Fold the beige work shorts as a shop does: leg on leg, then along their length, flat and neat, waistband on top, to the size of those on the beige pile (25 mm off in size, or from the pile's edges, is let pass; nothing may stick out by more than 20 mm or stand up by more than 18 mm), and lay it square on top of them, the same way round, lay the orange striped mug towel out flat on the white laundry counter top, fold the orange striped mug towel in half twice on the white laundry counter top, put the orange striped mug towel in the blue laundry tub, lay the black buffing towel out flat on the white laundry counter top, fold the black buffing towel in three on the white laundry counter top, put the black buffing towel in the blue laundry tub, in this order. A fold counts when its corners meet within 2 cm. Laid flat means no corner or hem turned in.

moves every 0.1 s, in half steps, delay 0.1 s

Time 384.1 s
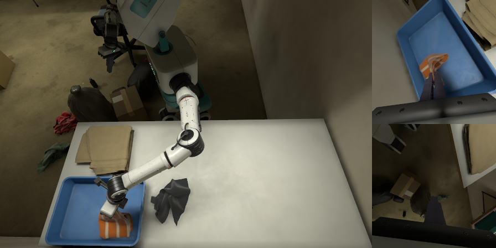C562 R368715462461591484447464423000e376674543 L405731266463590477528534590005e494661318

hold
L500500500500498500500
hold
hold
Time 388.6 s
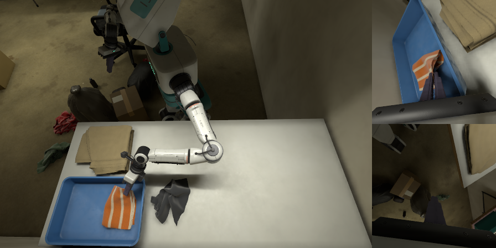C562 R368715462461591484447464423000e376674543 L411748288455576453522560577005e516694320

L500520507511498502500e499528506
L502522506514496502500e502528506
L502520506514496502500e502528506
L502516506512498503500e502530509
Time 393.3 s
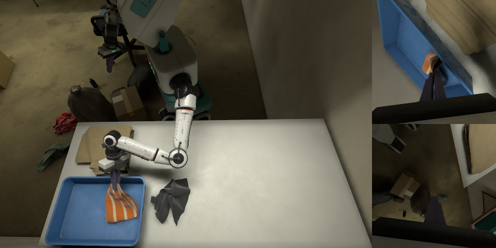C562 R368715462461591484447464423000e376674543 L400738291491573433556560558005e477709320

L483488498486514481500e478476497
L484488499489514478500e476474498
L484488499492514479500e476472498
L483488498492516479500e479474498
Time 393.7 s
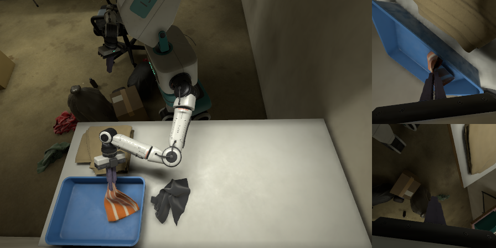C562 R368715462461591484447464423000e376674543 L397736291495566425570555545005e471704319

L483488498492516479500e482474499
L482488496492516479500e478476501
L480490497490516477500e478472501
L480490497490516477500e478468501
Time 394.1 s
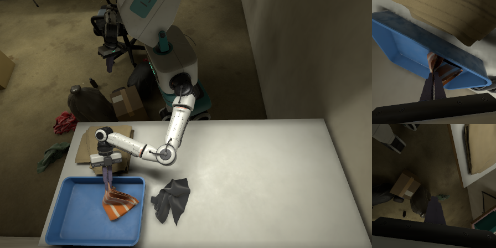C562 R368715462461591484447464423000e376674543 L393733290497562422583545532005e466698319

L480490497492516479500e480474503
L482490496492516479500e482476503
L486492498492512483500e487480502
L489494498496508488500e491484502
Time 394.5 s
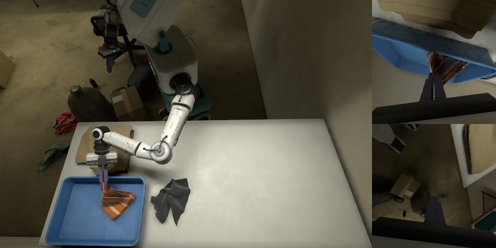C562 R368715462461591484447464423000e376674543 L389731289497557418593532519005e461692320

L494498499498506494500e496492501
L499498498499502498500
L502500499
hold
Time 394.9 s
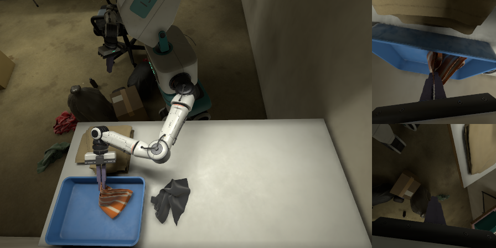C562 R368715462461591484447464423000e376674543 L387730289497555416595527515005e460690320

hold
hold
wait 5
L502494499503496500500
L502486496504488502500e490480503
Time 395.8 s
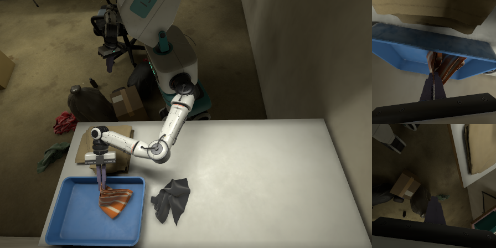C562 R368715462461591484447464423000e376674543 L388730289498555417595527515005e460690320

L501476492506482505500e484468505
L502470489508478507500e476468508
L505468486510476507500e480466510
L505470486510474507500e478464511
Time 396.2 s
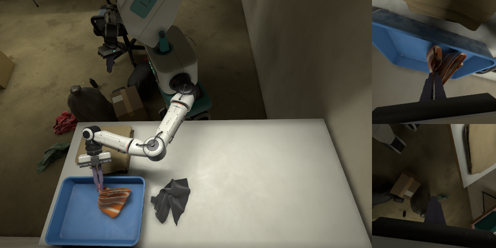C562 R368715462461591484447464423000e376674543 L388725287507560420590530530005e456685322

L505470486509474508500e477466512
L503470488509476508500e481470512
L504472485509476508500e482468513
L502474483510480510500
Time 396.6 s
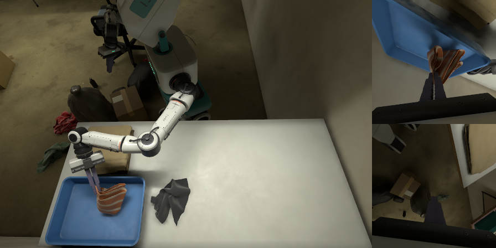C562 R368715462461591484447464423000e376674543 L389718284518566427581532550005e452677324

L498474484512490516500
L498474484513500520500
L501472482512504523500
L501470482514504525500
